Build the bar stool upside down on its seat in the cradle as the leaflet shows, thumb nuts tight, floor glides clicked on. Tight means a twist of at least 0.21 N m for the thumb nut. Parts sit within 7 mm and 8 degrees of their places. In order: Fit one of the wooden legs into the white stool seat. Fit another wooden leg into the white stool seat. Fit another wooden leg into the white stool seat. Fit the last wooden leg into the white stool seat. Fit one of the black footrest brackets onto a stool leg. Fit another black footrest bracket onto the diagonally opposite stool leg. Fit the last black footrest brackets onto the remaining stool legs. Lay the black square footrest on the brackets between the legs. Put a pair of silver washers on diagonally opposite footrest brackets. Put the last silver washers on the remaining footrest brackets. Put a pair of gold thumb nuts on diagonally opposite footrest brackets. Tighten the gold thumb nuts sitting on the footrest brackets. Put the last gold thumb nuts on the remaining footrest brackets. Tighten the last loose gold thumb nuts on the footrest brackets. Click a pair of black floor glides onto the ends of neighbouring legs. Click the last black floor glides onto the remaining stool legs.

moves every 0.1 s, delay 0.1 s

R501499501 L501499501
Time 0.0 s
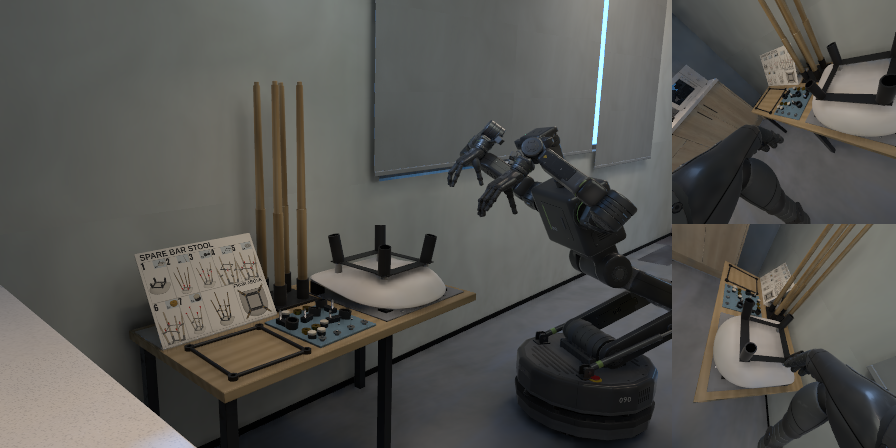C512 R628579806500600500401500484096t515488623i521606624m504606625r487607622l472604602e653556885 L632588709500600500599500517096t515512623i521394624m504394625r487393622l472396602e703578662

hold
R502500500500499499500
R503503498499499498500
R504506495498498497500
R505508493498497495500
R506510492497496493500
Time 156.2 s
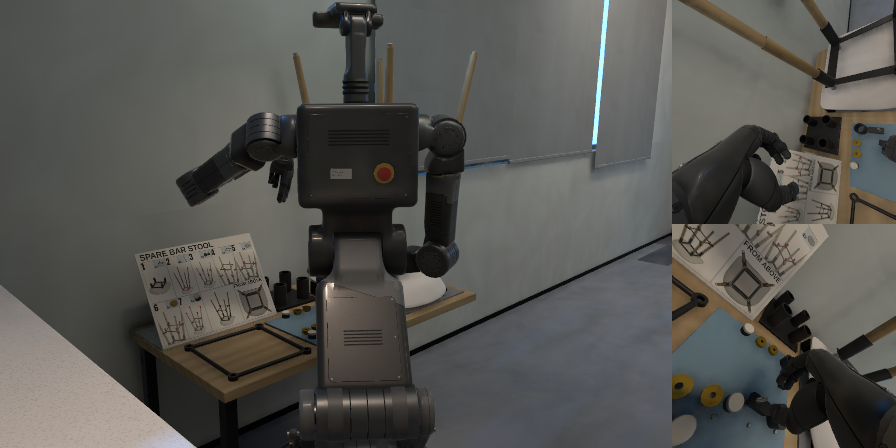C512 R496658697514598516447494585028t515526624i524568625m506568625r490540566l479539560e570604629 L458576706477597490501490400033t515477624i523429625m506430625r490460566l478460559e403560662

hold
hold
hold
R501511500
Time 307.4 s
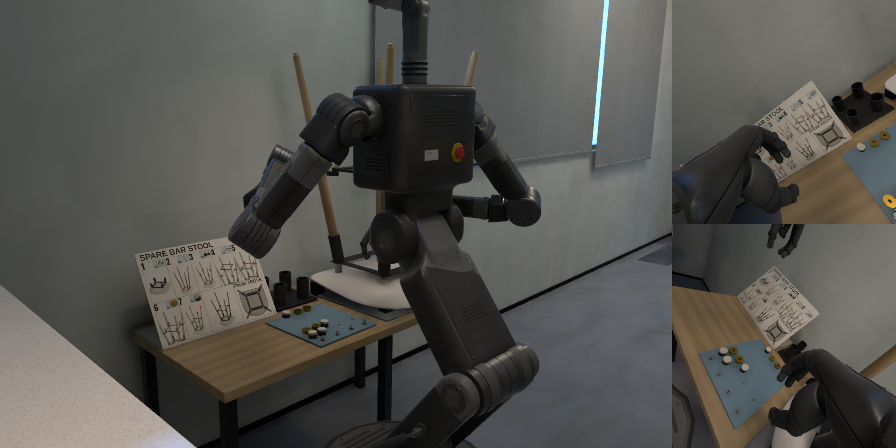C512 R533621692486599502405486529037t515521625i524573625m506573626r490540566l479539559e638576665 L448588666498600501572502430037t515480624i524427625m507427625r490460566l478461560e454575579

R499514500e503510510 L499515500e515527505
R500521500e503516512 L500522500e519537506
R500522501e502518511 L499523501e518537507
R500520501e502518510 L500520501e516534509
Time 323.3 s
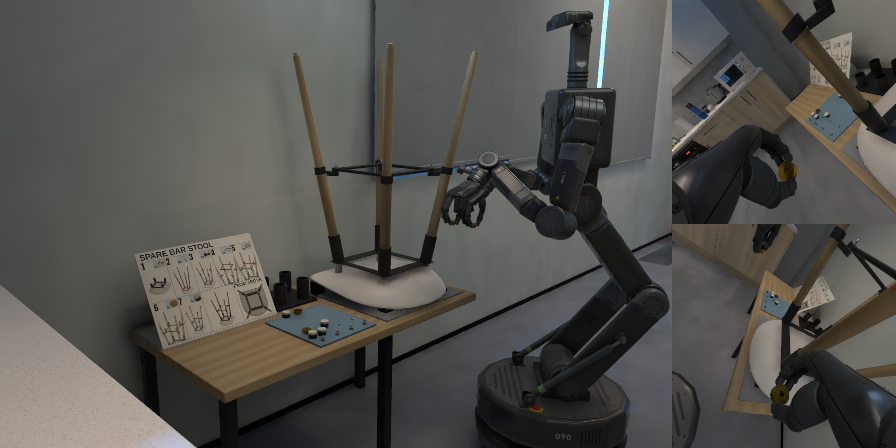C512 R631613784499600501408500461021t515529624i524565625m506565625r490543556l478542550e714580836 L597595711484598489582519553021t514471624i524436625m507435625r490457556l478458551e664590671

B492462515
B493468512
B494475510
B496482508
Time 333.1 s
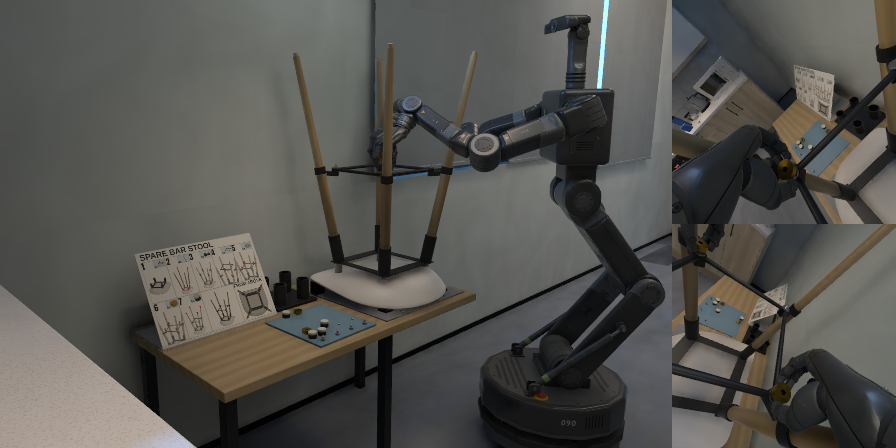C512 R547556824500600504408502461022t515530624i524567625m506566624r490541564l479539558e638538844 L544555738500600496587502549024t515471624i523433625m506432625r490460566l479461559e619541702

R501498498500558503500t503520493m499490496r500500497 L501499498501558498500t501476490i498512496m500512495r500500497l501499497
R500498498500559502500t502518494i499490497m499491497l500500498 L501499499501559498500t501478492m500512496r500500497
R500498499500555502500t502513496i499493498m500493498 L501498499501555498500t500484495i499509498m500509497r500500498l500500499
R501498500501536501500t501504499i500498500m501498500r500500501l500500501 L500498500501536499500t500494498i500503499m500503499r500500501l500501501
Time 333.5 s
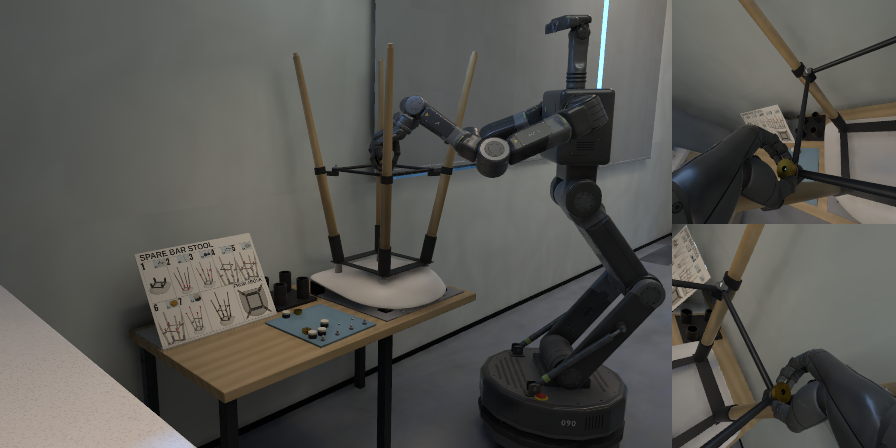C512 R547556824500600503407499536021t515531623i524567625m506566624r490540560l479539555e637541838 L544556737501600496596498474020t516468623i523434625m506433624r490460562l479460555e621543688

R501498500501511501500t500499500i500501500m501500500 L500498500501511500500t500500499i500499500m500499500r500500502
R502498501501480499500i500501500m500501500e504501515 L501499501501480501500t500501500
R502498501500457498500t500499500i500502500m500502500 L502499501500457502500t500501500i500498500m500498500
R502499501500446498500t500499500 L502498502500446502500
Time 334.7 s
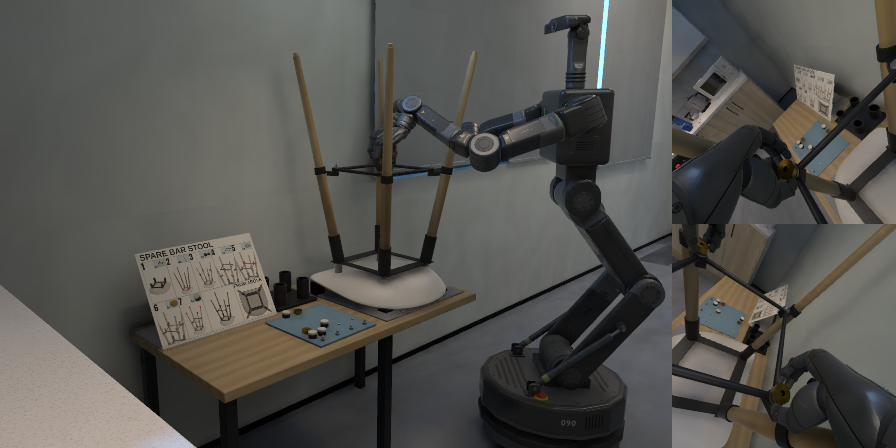C512 R547556824500600504408502460025t515528624i524567625m507568625r490540566l479539559e638537845 L544556738500600496587502549024t515470624i523431625m506433625r490460566l479461559e619540702

R501499498500557502500t504527490i498486496m499486495r500500497 L501498499501558498500t501486496i499509498m500507498r500500497l501500497
R500498499500558502500t504523491m500488495r500500497l501501498 L501498500501559498500t501485495i499510497m500508497r500500497l500500498
R500498500501555502500t502516495i499490498m500491497r500500498l500500498 L500498500501555498500t500488496i499508498m500506498r500500498
R501498500501535501500t501506498i500497499m500497499r500500501l500499500 L500498501501536499500t500496499i499502500m500502499r500500501l500500501
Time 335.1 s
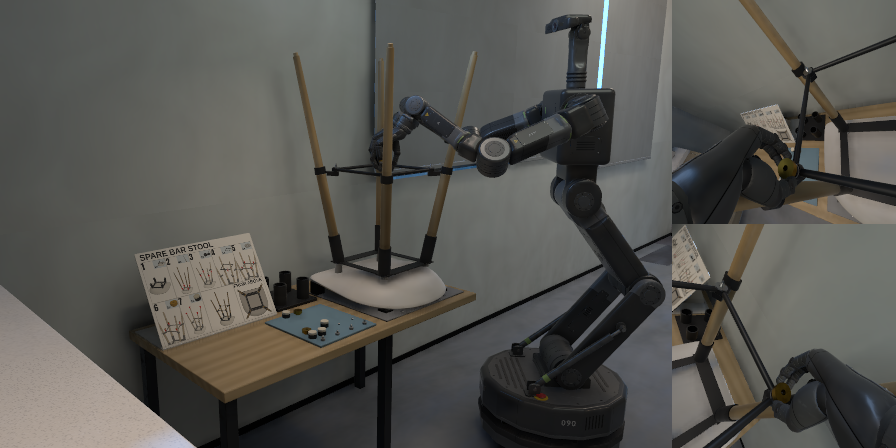C512 R547556823500600503407500537021t515531623i524567625m505567624r490540562l479540556e637540839 L544556737501600496596498473021t516469624i524432625m506434625r490460562l479461555e621542688

R502498501501510500500t500500499i500501500m500501500l500499501 L501498501501511501500t500501500i500499500m500499500
R502498502500480499500t500499500i499502500m500502500 L502498502501480501500t500501500i500498500m500498500
R502499502500457499500t500499500i499502500m500502500 L502498502500457502500t500501500i500498500m500498500
R502499501500446498500i500501500 L502498502500446502500i500498500m500498500
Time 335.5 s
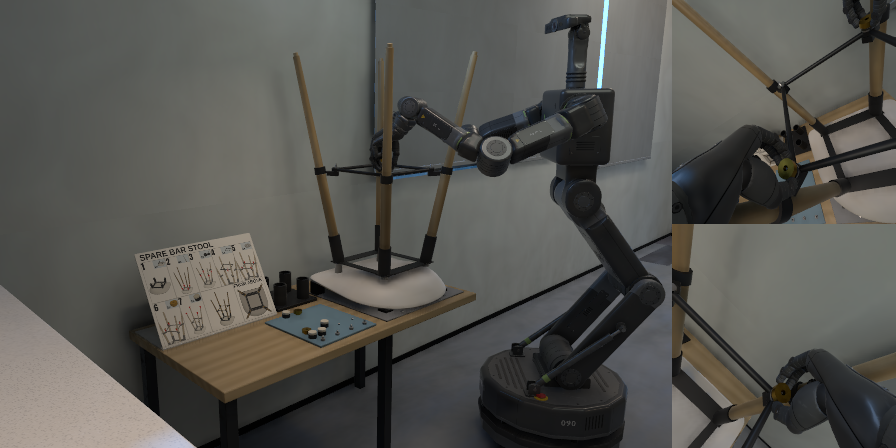C512 R547556823501600503416499554025t514529623i524569625m505569625r490540563l479539556e635539835 L544556737500600496589498455025t515471624i524430625m506432625r490460562l479461556e621542686

R501499501500442498500 L501499502500442502500i500501500m500499500
R500499501499442498500 L500499501500441502500i500501500
R500498500499445499500t501499501i500498500m501498500r500500503l500500503 L500498501499445502500i500502500m501502500r500500504l500500503e491485541
R501498499499464500500i500496500m501496500 L501498500498465502500t500502500i500502500m501501500
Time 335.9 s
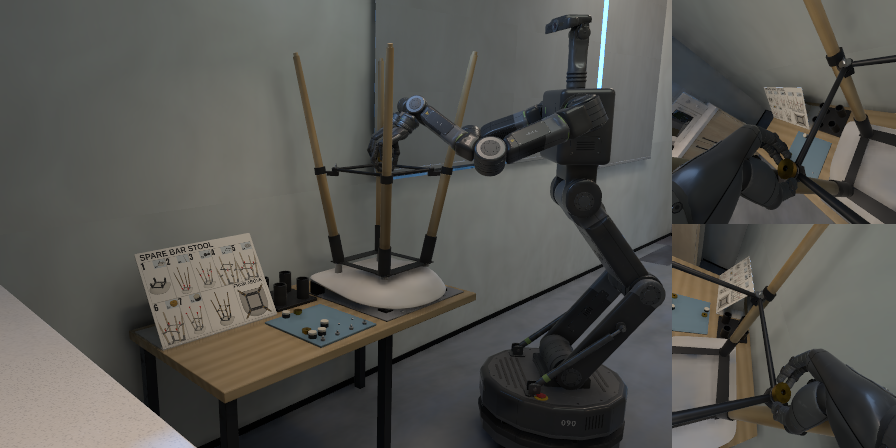C512 R547556824501600504402502480026t514529623i524570625m505570625r490540563l479539557e639539844 L544556737501600498595500530026t515472624i524430625m506431625r490460563l479461556e620542697

R501498499499489501500 L501498499499490501500t501488497i499506499m500505499r500499501l500500501
R502498498500520501500t501512497i499495499m500496499r500500499l500500499 L502498498500520499500t502474491i498512497m499511496r500500497l500500498
R502498498500543501500t502526491i498490497m499490496r500500497l501500497 L502498498500542498500t504467486i498515495m499515494
R502499498500555502500t503527490i498489496m499488495 L501498498500554498500t503472489m500513495r500500497l501499497
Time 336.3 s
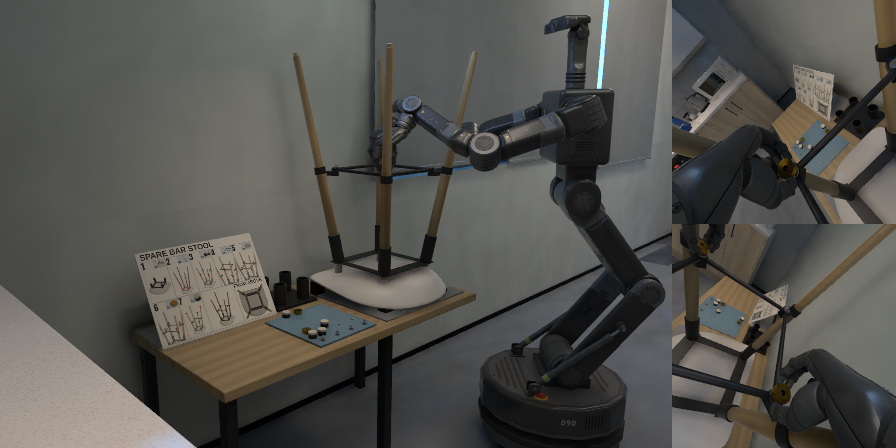C512 R547556824500600504408502460024t515529624i524567625m506568625r490540566l479539559e638537845 L544556738500600497587501548022t516469623i523432625m506433624r490460564l479461558e619540701

R501498499500557502500t502520493i499491497m500489496r500500497l501501497 L501498499500557498500t502475490r500500497
R501498500500558502500t502518494i499490497r500500497e489494475 L501498500501559498500t501478492i499514496m500510496r500500497l501499498
R501498500501555502500t502516495i499492498m500491497l500500498 L501498501501555499500t500481494i499510498m500508498r500500497l500500498
R501498500501536502500t502513496i499493499m499492498r500500497l500500498 L501497501502536500500t499485495i499508498m500506498r500500497l500500498
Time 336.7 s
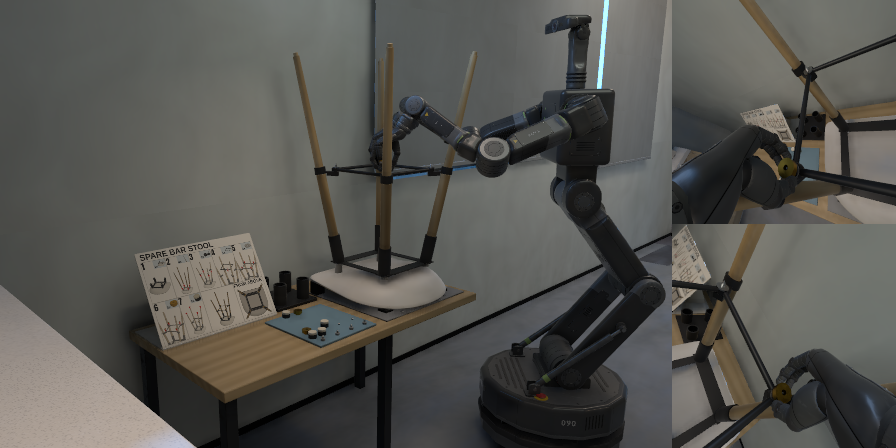C512 R547556823501600503407500536021t515531624i524566625m507568625r491540562l479540555e637540839 L544556737501600495596498473020t516469623i524433625m506434624r491460561l479460555e621542688

R501498501501515501500t501511497i499495499m499493498l500500498 L501498501501515500500t499488496i499507498m500505498l500500498
R502498502500503500500t501509498m500494498r499500497l500501498 L501498501501503500500t499492498i499505499m500503499r499499498l500499498
Rt501507498i499497499m500495498r499501498l500501498 Lt498496499i499504499m500502499
Rt501506499i499498500m500496499 Lt499494499l500499499
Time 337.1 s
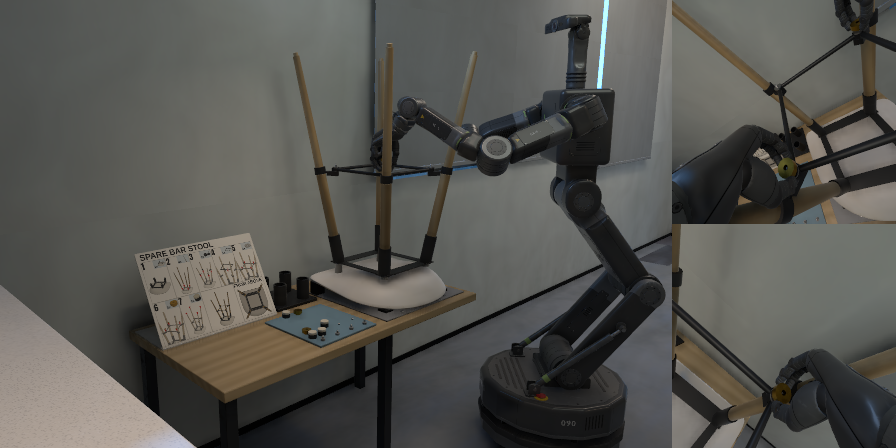C512 R547556823500600504423497564022t515530624i524566625m506568625r490540559l479540553e635538833 L544556737500600496583498444022t516470624i524432625m506433625r490460558l479459552e621541686

Rt501505499i499499500m500497499r500502499l500501499 Lr500498499
Rl500501500 Lt499491498i500505499m500503499
Rt500505499
Rt500502500i500499500m500499500 Lt500496499i500503499m500502499
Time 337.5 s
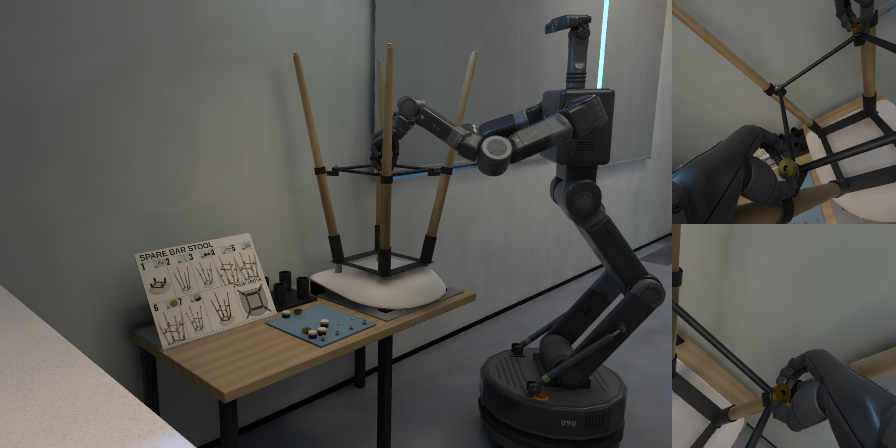C512 R547556823500600504423498564023t515529624i524567625m506568625r490542557l478541551e634538833 L544556737500600497583498444023t515470624i523432625m506433625r490458556l478458551e621541686

R501499501500499500500t500501500i501500500m499500500r500499500l500499500 Lt500501500i499500500m500501500r500501500
R501499501500487499500t500499500i500501500m500501500 L502498501499487501500t500501500i499499500m500499500
R501499501500467498500t500499500i500502500m500502500 L502499501499466501500t500501500i500498500m500498500
R502499501499450498500t500498500i499503500m500503500 L502499502500450501500t500502500i500497500m500497500
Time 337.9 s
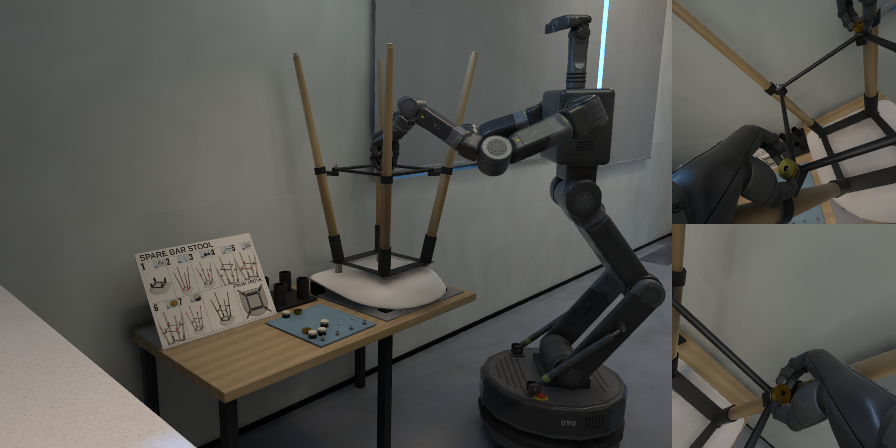C512 R546556823500600504419498559025t515528625i524567625m506569625r490541557l478541552e635538834 L544555737500600497586498449025t515472624i523431625m506433625r490458556l478458551e621541686

R502499502499443499500t500497500i500503500m500503500 L501499502500443502500
R502499501499442499500m500501500 L501498501499442503500i500499500
R501499500499442498500t500497500m500499500r500500502l501500502 L501498500499441502500t500503500i500501500r500501502l500501503e491487541
R500497499499454499500t500503500i500495500m500495500r500499509l501498508 L501499500499453502500t500498500i500504500m500505500r500501510l501503508
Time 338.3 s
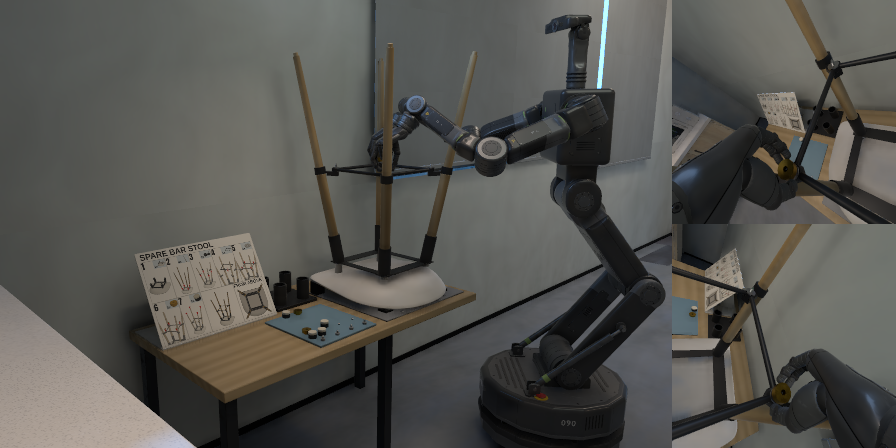C512 R547556824501600504400501490031t515525625i524571625m506572625r490541557l478541552e639540844 L544556737500600497598500520029t515474624i523429625m506430625r490459556l478458551e620542695

R500497499499476500500m500495500 L501499499499476501500i500504500
R502498498499505501500t500507498i500498499m500498499r500500505 L501499498499505500500i500504500
R502498498500532501500t501514496i499495498m500495498r500501499l500501499 L502498498500533499500t501494499m500502499r500500501
R502498498500550502500t500501500i500498500m500498500r500500501l500500501 L502499498500550498500t501487496i500504498m500505497r500500497l500500498
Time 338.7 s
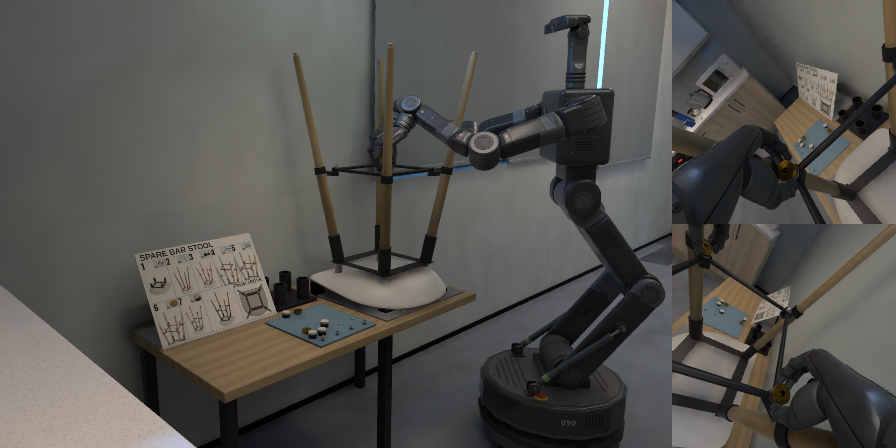C512 R546556824501600503411502455025t515528625i524567625m506567625r490540565l479539559e638536845 L543556738500600497584502554025t515473624i523433625m506433625r490460566l479461559e618539703

R501498498500557502500t501502500m500498500r500500501l500500501 L502499498500557498500t501484495i499506498m500506497
R501498498501558502500t502510498i499494499m500494498r500500499l500500499 L501499498501558498500m500507497r500500497l501500497
R501498499501558502500t503516495i499492498m500493497r500500497l501500497 L501498499501558498500t499483495i499509498m500510497r500500497l501499497
R501498499501546502500t501508498i499496499m500497499r500500499l501500499 L500498499501546499500t499492498i500504499m500505499r500500499l500500499
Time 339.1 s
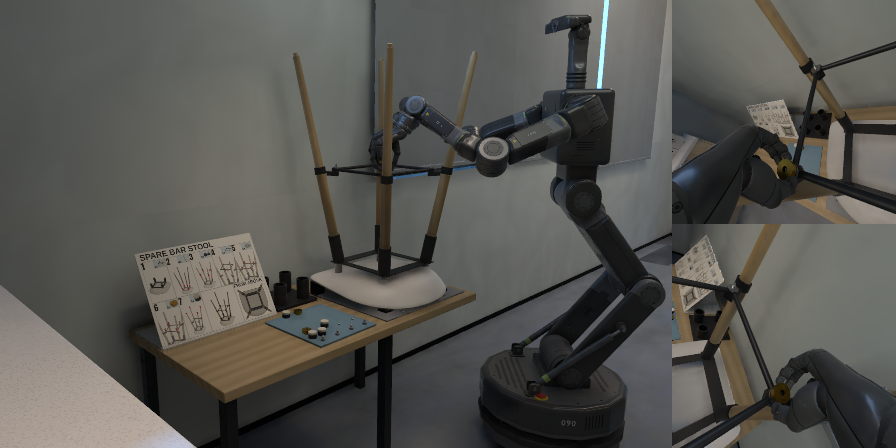C512 R547556824501600503404500527023t514529624i524567626m506567625r490540565l479539559e638540841 L544556737501600496599499483021t517469623i523434625m506433624r490460563l479461557e621543689

R501498499501525501500t500499500i500501500m500501500r500500502l500500502 L500498500501525500500t500501500i500499500m500499500r500500502l499500502
R501498500501496500500t500497500i500502500m500502500 L501498500501495501500r500500502l500500502
R501498501500468499500t500497500i500502500m500502500e508504522 L502498501500467501500t500501500i500498500m500498500l500500501e500502504
R502499501500450498500t500497500i500502500m500502500 L502499501500450502500
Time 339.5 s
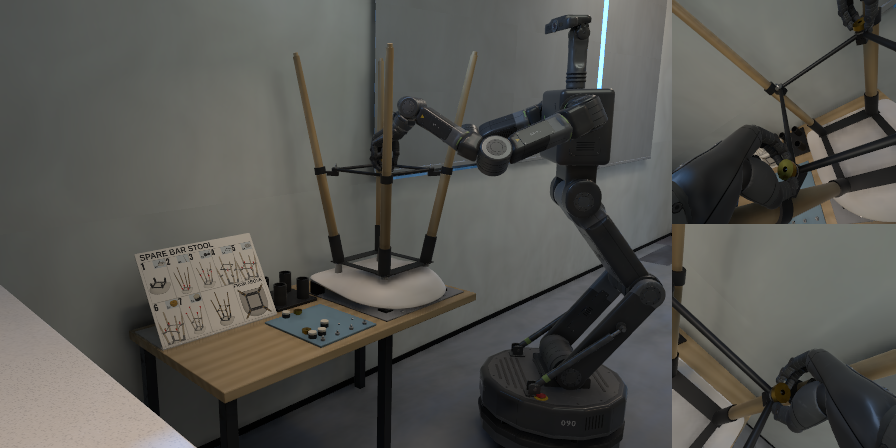C512 R546556823500600504420498560025t514528624i524568626m506568625r490540566l479539559e635539834 L544556737500600496586498449024t517471624i523433625m506432625r490460563l479461557e621541686

R502498501500443498500t500497500i500503500m500503500 L501498501500444502500t500501500i500499500m500499500
R502499501499442498500i500502500 L501499501500442502500
R501499501499442498500t501498500m500501500 L500499501499442502500m500501500
R500499500499454499500t501503500i500494500m500495500 L501499500499454502500t498500500i500503500m500504500r500500503l500500502
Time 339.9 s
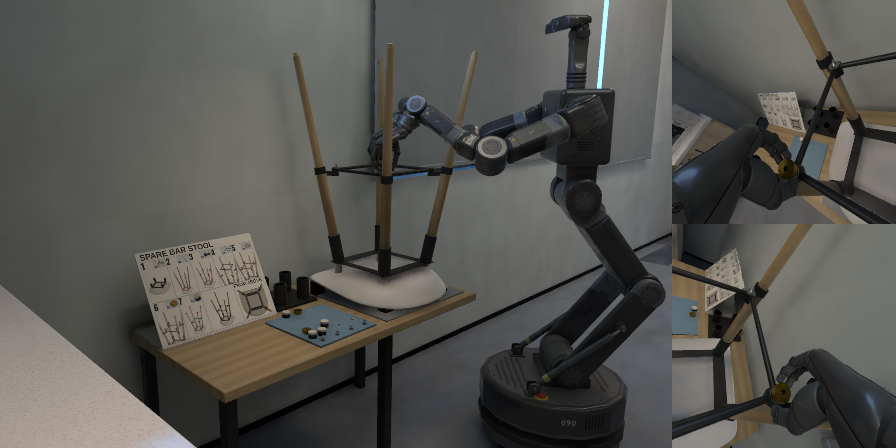C512 R547556824501600504401501490032t514525624i524572626m506571625r490540566l479539560e639539845 L544555737500600497598500521027t517472624i524431625m506430625r490460563l479461557e620542694

R500497499499476500500m500495500 L501498500499476501500
R502498498499505501500t501500500i499498500m500498500 L502499499499506499500t499501500i500499500m500499500
R502498498500532501500t501506499i499498499m500498499r500500499l500500499 L502499499500533498500t501488497i499503499m500504498r500499499l501500499
R502499499500550502500t502513497i499494498m500495498r500500497l501500497 L502499498500550498500t502479494i499508498m499509497r500500497l501500497e506509461
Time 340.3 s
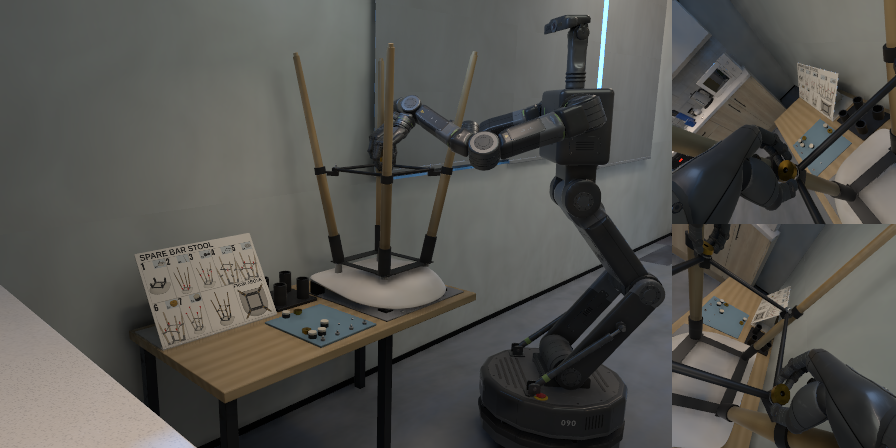C512 R546556824500600503411502455026t514527624i524567626m506568625r490540566l479539560e638536846 L543555738500600496584502554026t515473624i524432625m506432625r490460566l478461559e618539703

R501498499500557502500t502520494i499490497m500491496 L502499498501557498500t501482495
R501499499500558502500t503519494i499490497r500500497l501501497 L501499499501559498500t500482494i499509497m500510496r500500497l501500497
R500498499501559502500i498488497m499491497r500500497 L500499499501559498500t500482494m500511496r500500497
R501498499501546502500t502509498i499494499m500495499r500500499l500500499 L500498500501546499500t500491497i499504499m500505498r500500499l500500499
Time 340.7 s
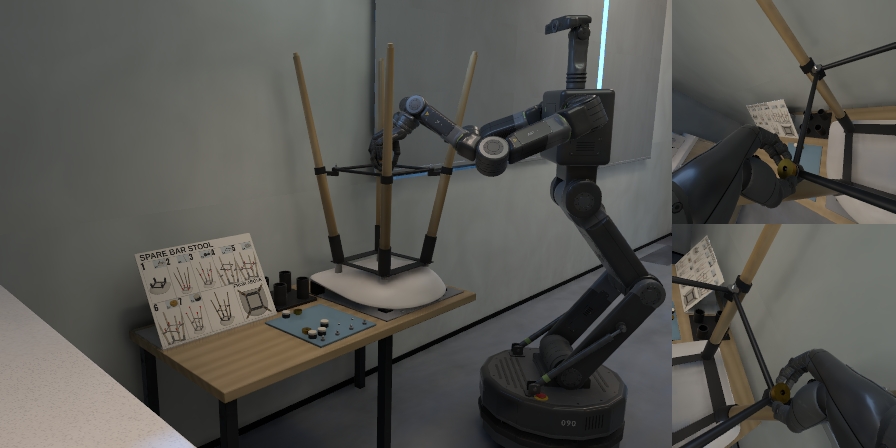C512 R547556824500600503404500527021t514530623i524567625m506566624r490540563l479539556e638540841 L544556737501600496599498483021t517469623i524433625m506433625r491460563l479461556e621542689

R501498500501525501500t500499500i500501500m500501500r500500502l500499501 L501498500501525500500t500499500i500499501m500500501r500500502l500500501
R501498501501495499500r500500502 L501498501501496501500t500501500i500499501m500499501r500500502
R502498501500467498500t501499500i500502500m500502500 L502499501500468501500t499501500i500498500m500498500
R502499501500450498500t500499500i500502500m500502500 L502499502500450502500t499501500
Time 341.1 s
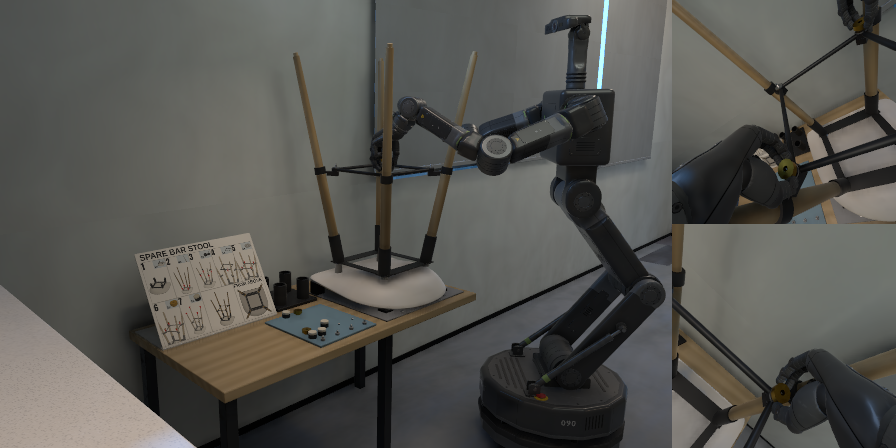C512 R546556823500600504420498559025t514529624i524568625m506568625r491540563l479539556e635538835 L544555737500600496586498449024t518471624i524432625m506432626r491460563l479461556e621541685

R502499501500444498500e511500528 L501499502500443502500m500499500
R501499500500442498500t500499500 L501499501500441502500m500499500
R501499501499442498500 L500498500499442502500m500500499
R501499500498454499500t501500501i500495500m500496501r500500503l500500503 L501499500499454502500t499500501i500503501m501504500r499500503l500500503
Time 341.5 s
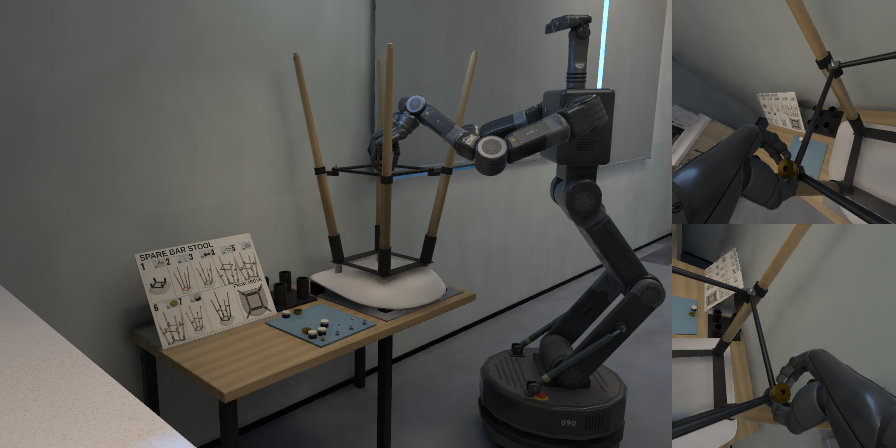C512 R547556824501600505401502490027t514528624i524570625m506570625r491540563l479539557e639539845 L544556737501600497598500521026t516472624i523430625m506430625r491460563l479461556e620541694

R501497500498476500500t501507499i499495499m500497499r500500502l500500502 L501498500499476501500
R501498498499505501500t503520494i498490497m500491497r499501499l500501499 L502499498499505500500t499501500i500501500m500501500
R502498498500532501500t503523492i498490497m500490496r500500497l501500497 L502499498500533499500t501490498i500503499m500502499r500499499e503506473
R502498498501550502500t502514496i499494498m500494498r500500497l501501497 L502499498500550498500t501486496i499505498m500504498r500500497l500500497
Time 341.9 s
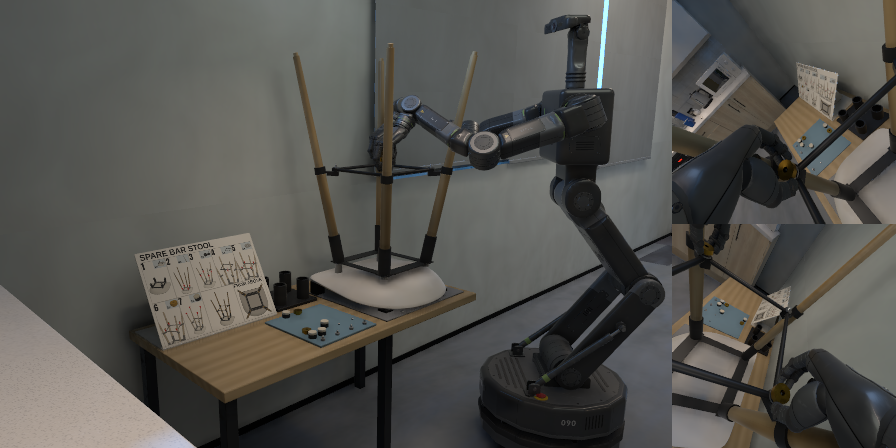C512 R546556824501600503411502455023t515530624i524567625m506568625r490540565l479539558e638536846 L543556738500600497584502554026t515473625i523432626m506432625r490460566l479461559e618539703

R502498498501557502500t502514495i499493498m500493497r500500497l501501498 L502499499500557498500t500489497r500500497l501500497
R501498498500559502500r500500497l500500498 L501498499501559498500m500505498r500500497
R500498499500558502500t502514496r500500497l500500498 L501498500501559498500t499490497i499506498r500500497l501499498
R500497500501546502500t501507498i499496499m500496499r500500499l500500499 L501498500501546499500t500495498i500503499m500503499r500500499l500500499
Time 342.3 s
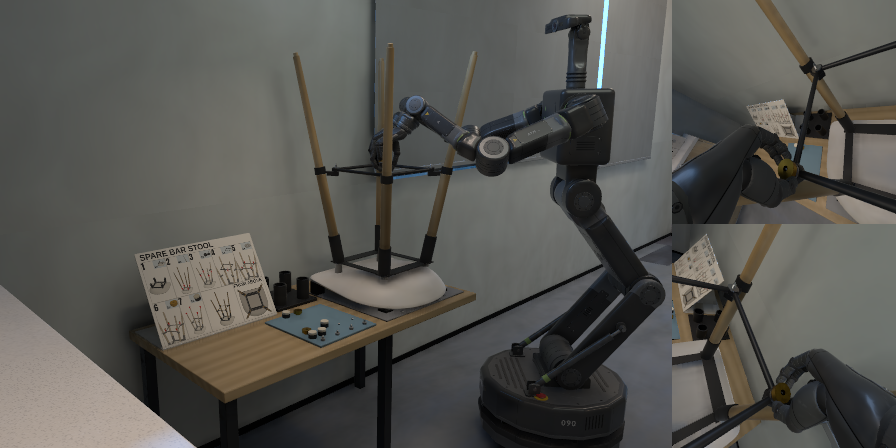C512 R547556824501600503404500527022t514531623i524567625m507568624r490540561l479540555e638540842 L544556737501600496599499483023t516470624i523432625m506433625r490460563l479461556e621542688

R501497500501524501500t500500501i500501500m500500501r500500502l500500501 L501498500501524500500t501500500i500499500m500499500r500500501l500500501
R502498501501495500500t500499500m500501500r500500502 L501498501501495501500t500501500r500500502
R502498501500467499500t501499500i500502500m500502500 L502498502500467501500t500501500i500498500m500498500l500500501
R502499502500450498500t501499499i500502500 L502498502500450502500t500501500i500498500m500498500
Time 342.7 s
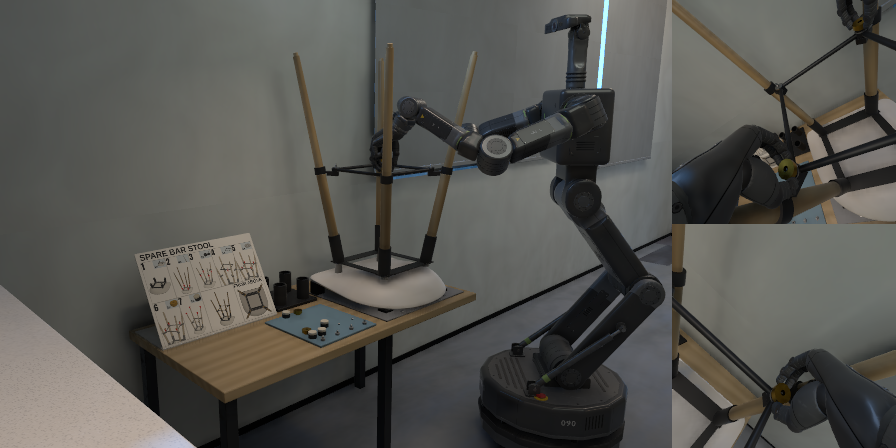C512 R546556823500600504420498559025t514529624i524568625m507569625r491540561l479540555e635538835 L543556737500600496586498449025t517472624i523431625m506432625r490460563l479461556e621541685

R502499502500444498500 L501498502500443502500t500501500
R501499501500442498500t500499500 L500499501500441502500i500500501m500500501
R501499500499441498500i500499500 L500499500499441502500t500503500i500501500r500500501l500500501
R501498500499453499500t500500501i500496500m500495500r500500505l500499505 L501499500499453502500t499499500i500504500m500504500r500500503l500500503e493487536
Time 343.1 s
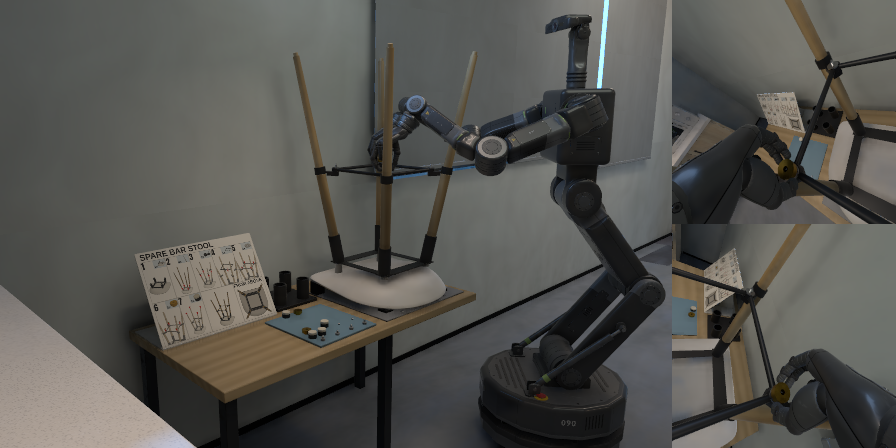C512 R547556824501600504400501491028t515528623i524570625m507570625r491540561l479540555e639539845 L544556737501600497598500520028t516473624i523429625m506430625r490460563l479461557e620542695

R501498500499476500500 L502498500499476502500t499498500i500502500m500502500
R501499499499505501500t500498500i500499500m500499500 L502498498499505500500t500486497i500506499m500506498r500499500l501500500
R502498498500533501500t501511497i499496499m499496498r499500500l500501500 L502498498500532499500t502475491i499511496m500511495r500500497l501500497
R502499498500550501500t502520494i498492498m499492497r500500497l501500497 L501498497500550498500t502473490i498513496m499513494r500500497
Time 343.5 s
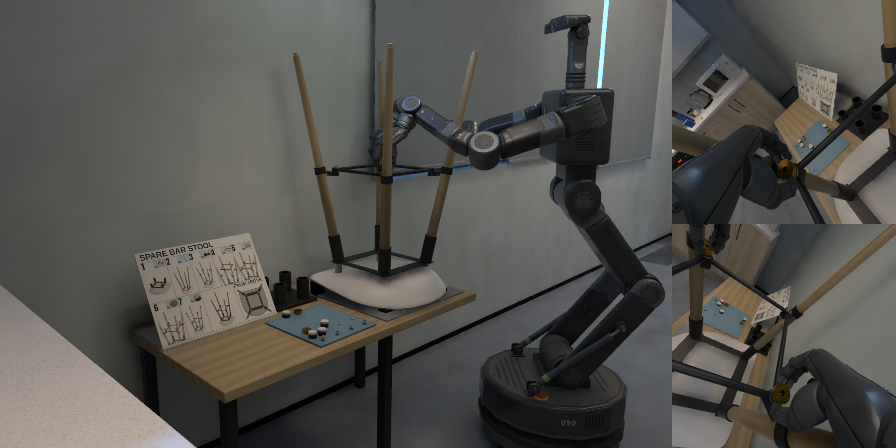C512 R546556824500600503411502455026t515527624i524567625m507567625r491540566l479539560e638536846 L544556738500600497584502554024t516471624i523432625m506432625r490460566l479461559e618539702

R501498498500557502500t502521493i498491497m499490496r500500497l501501497 L501498498500557498500t501477492r500500497l501500497
R501498499500558502500t503520493i499490497m500489495r500500497 L501498499500559498500t501479493i499512497m500511496r500500497
R501498500501559502500t503521493i499489497m500488495r500500497l501500498 L500498499501559498500t501481493i499511497r500500497l500499498
R501498500501546502500t501510497i499495499m500494498r500500499l500500499e487488472 L500498500502547499500t500490497i499505499m500505499r500500499l500500499
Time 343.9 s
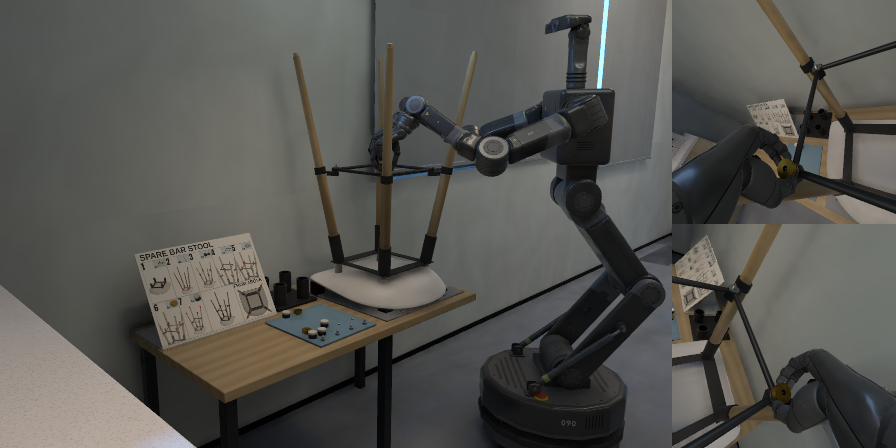C512 R547556824501600503404500527021t515531623i524566625m506567625r490540563l479540557e638540841 L544556737501600495599498484021t516469624i523433625m505434624r490460561l479461555e621542689

R501498500501524501500t499500500i499500500m500500501r500500501l500500501 L501498500502524500500t500499500i499500500m499500500r500500502l500500501
R501498501500495500500t500499500i499502500m500501500r500500502 L501498501501495501500t499500500i500499500m499499500r500500502
R502498502500468498500t500499500i500502500m500502500 L502498502500467501500t499501500i500498500m500498500
R502499502500450498500 L502499502499450502500t500501500i500498500m500498500
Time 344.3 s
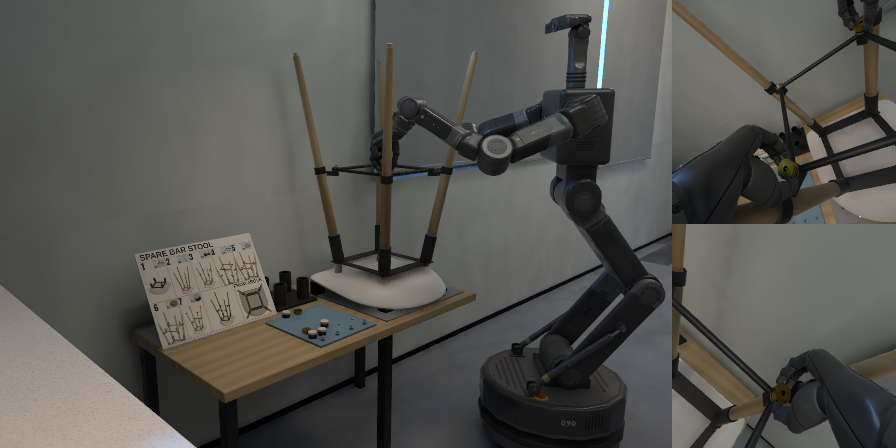C512 R546556823500600503420498559024t514529624i523568625m506569625r490540563l479540557e635537835 L544556737500600497586498449024t517471624i523432625m505433625r490460562l479461555e621541685

R502499502500443498500 L501499502499443502500
R501499501499442498500 L500499501499442502500m500499499e492493533
R501499500499443498500 L500498500499443503500i500501500
R501498499499454500500t501499501i500502500m500496500r500500503l500499503 L501498499499454502500t499500500i501504500m501504500r500500504l500500504
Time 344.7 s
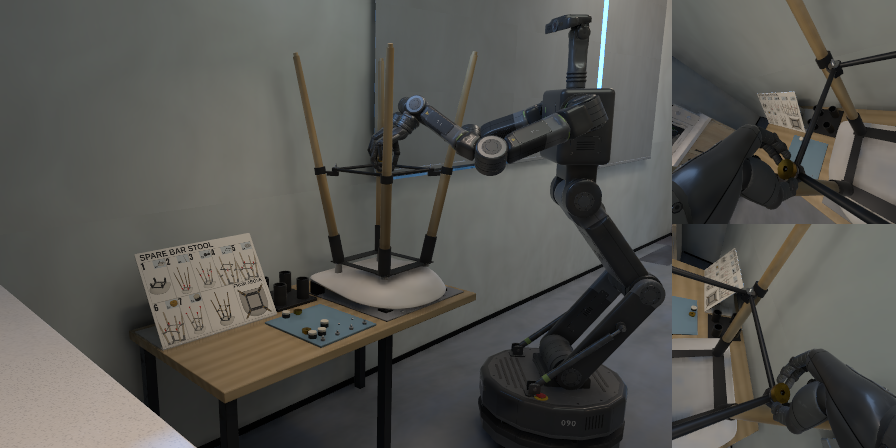C512 R547556824501600504401502490026t514529624i524569625m506570625r490540563l479540557e639538845 L544556737501600497598500521027t516472624i523430625m505431625r490460562l479461555e620541694

R501497499499474501500t502509498i499496499m500494498r500500502l500500502 L502498500499475501500t499501500m501503501
R501498499499502501500t503523493i499489498m500489496r500501498l500500499 L502498499500502500500i500503500m501503501l500500503
R502499498500530501500t503528489i499486497m500488495r500500497 L502499499500530499500t500492498i499503499m500502499
R502498497500549501500t502519494i499491498m500491497r500500497l501500497 L502499498500549498500t501481495i499507498m500507497r500500497l500500498
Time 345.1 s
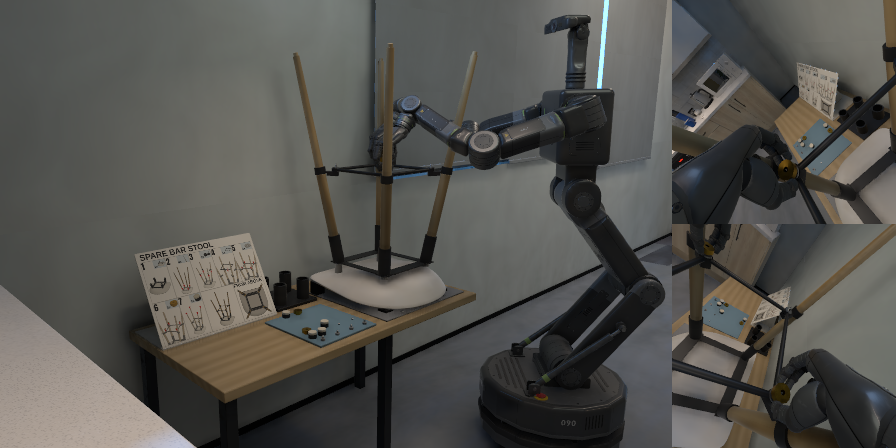C512 R546556824500600503411502454022t515531624i523568625m506567625r490540565l479539559e638536846 L544556738500600497584502555026t516473624i524433625m506432625r490460566l479461559e618539702

R502498497500556502500t502519493i498490497m500490496r500500497 L501499498500557498500t502475492i499510497m500510496l501500497
R500498498500558502500l501501498 L501498498501558498500t501479493r500500497
R500499499500559502500t503518494i499490498r500500497l500500498 L500498499501558498500t500481494i498510497r500500497l501499498e503494474
R500498500501549502500t503516495i499492498m499491497l500500498 L500498500501549499500t500484495i498509498m499509497l500500498
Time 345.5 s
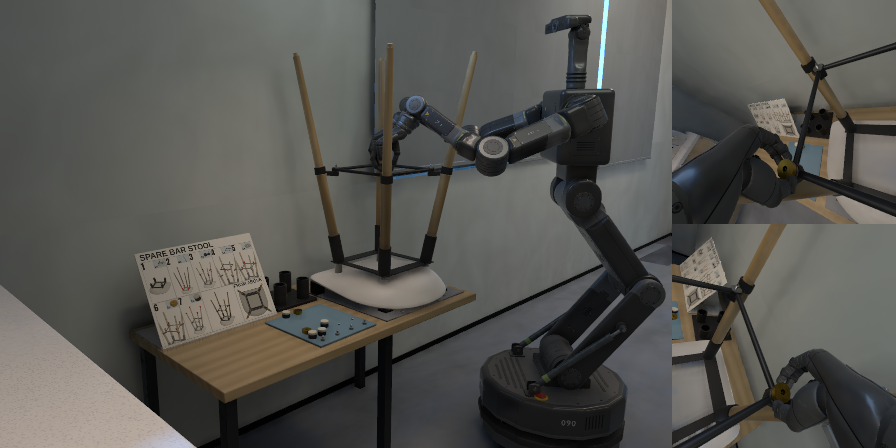C512 R547556824500600503403500524021t514531623i523567625m507567625r491540561l479540555e638540842 L544556737501600496599499485021t516469624i524434625m506433625r491460563l479461557e621542689

R501498500501527501500t503514496m499492498r499501497l500500498 L500498500501527500500t500487496i499508498m499507498r500500497l500500498
R502498501501509500500t503513496i499494498m499493498l500501498 Lt499489497i500506499m500505498r500500497l500500498
Rt503509498i499495499m500495499l500501498 Lt499492498i500504499m500504499l500499498
Rt502506499i500497500m500497499r500501499 Lt499495499i499503499m500503499r499499498l500499498
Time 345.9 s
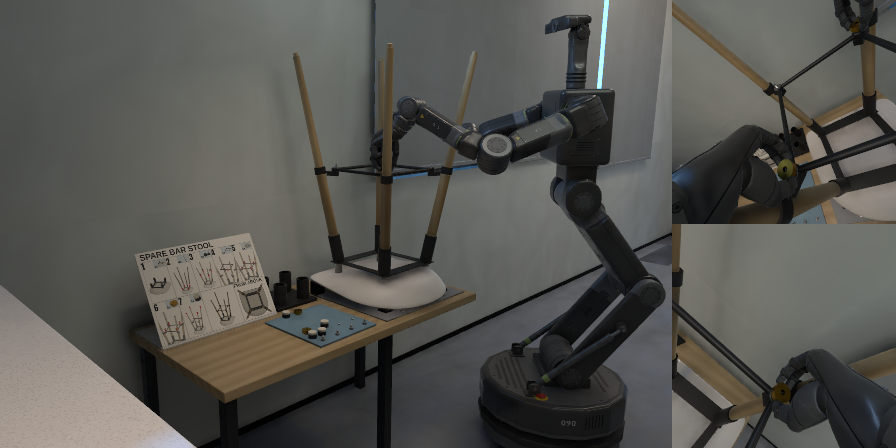C512 R547556823500600503423498564022t515531624i523568625m506567625r490541558l479540553e634537834 L544556737500600496583498444021t516470624i524434625m506433625r491460560l479460554e621540685

Rl500501499 Lt499496499i499502499m500502499
Rt500506498m500498499r500501499 Lt499497499r499498499l500499499
Rt500505498i499497499r500502499 Li500502500r500498500
R502498502t500504499i499498499m500499499r500501500l500500501 L502498501t499494499i500503500m500503499
Rt500505499i499497499m500498499r500500501 Lt499491498i500504499m500504499r500499500
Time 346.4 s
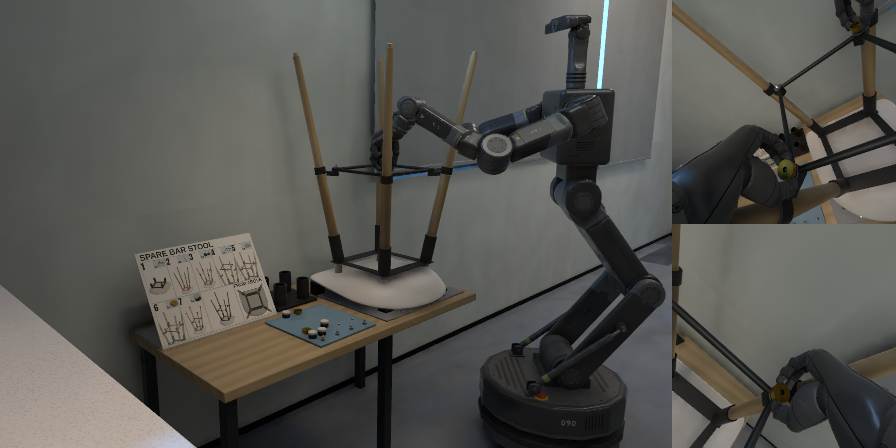C512 R547556823500600504423498564023t515530624i524568625m506567625r490543556l478542551e634537834 L544556737500600496583498444023t516471624i524433625m506433625r490458558l478459552e621540684

Rt500508498i499496499m500497499 Lr500499499
Rt501511497i499495499m500496499l501500500 Lt500493498m500505499l500500499
Rr500501499 Lm500504499r500500499
Rt500508498l500500499 Lt500495499i499503500m500503499
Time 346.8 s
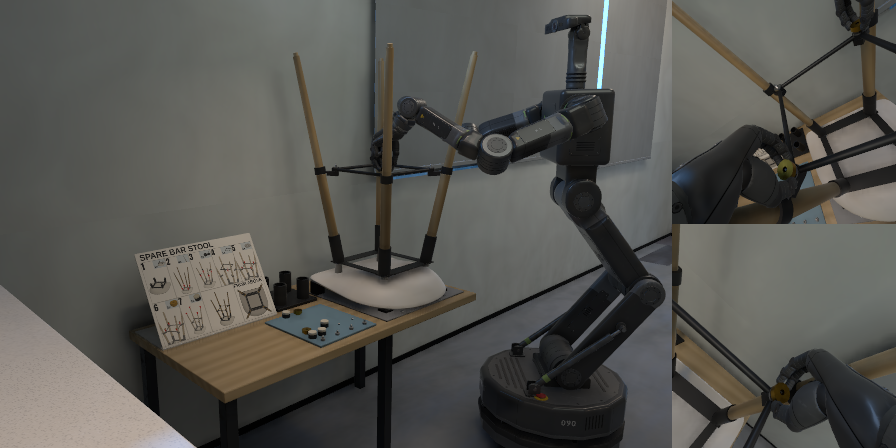C512 R547556824500600504423498564022t515530624i523568625m506567625r490542557l478541552e634537834 L544556737500600496583498445022t515470624i524434625m506433625r490457557l478458551e621540684

R501499501t500503500i500498500m500499500r500500499 Lt500498500i500501500m500501500
R501499501500497500500t500499500i500501500m500501500r500499501l500500501 L501499501500497500500t500501500i500499500m500499500r500500501l500500501
R501499501500479499500t500499500i500502500m500502500l500500501e506502516 L501499501500479501500m500498500
R502499501500459498500t500498500i500502500m500502500 L502499501500459501500t500501500i500498500m500498500
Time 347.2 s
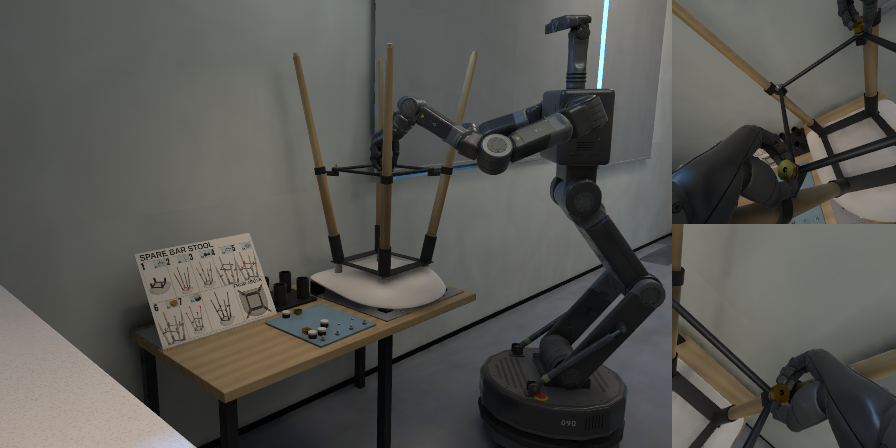C512 R547556824500600504421498561025t516529624i524569625m506567625r490542557l478541552e634537834 L544556737500600496585498448025t515472624i524433625m506432626r490457557l478459552e621540685

R502499501499446498500i500502500m500502500 L502499502500447502500t500502500i500497500m500497500
R502500501499442498500t500499500 L501499502499443502500
R501499500499442499500t500499500 L501499501499442502500
R501498500499445499500t500501500i500499500m500499500r500498509l501498507 L501498500499445502500t500499500i500501500m500502500r500502509l501502508
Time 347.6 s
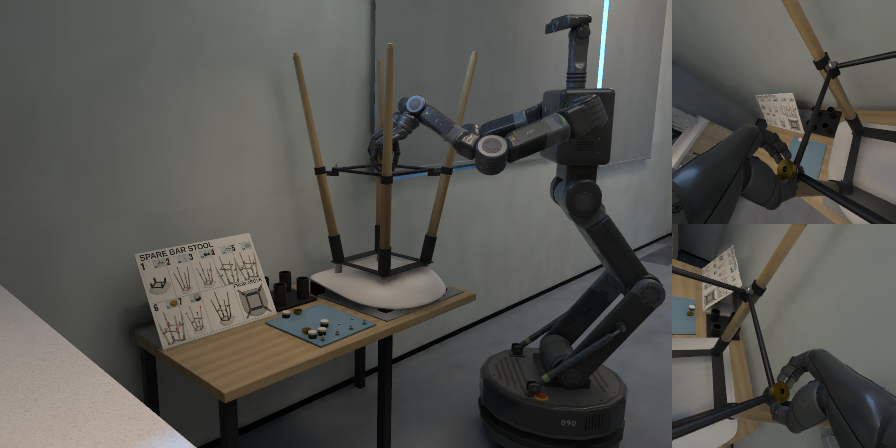C512 R547556824501600504400502492029t515527624i524571625m506570625r490542557l478541552e639539845 L544556738500600497598500519029t515474624i524430625m506429626r490457558l478458552e620541692

R501497499499462500500i500496500m500496500 L501499499499463502500t500498500i500504500m500506500
R501498498499484500500i500495500 L502499499499485501500t500499500i500502500m500503500
R502498497499515501500i500499500m501500500 L502499498499514499500t500494499i499502500m500503499r500500501l500500501
R502498498500539501500t500510498i500497499m500498499r500500499 L502499499500539498500t501488497i499504499m500504498r500500497l500500497
